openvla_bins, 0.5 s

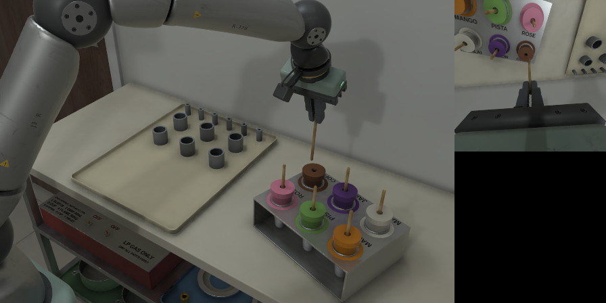R 176 -72 950, 21 60 77, -82 -32 48, 4. Base. Camera 735, -2 -82 -57

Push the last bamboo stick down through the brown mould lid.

132 136 126 128 128 127 0 128 128 128
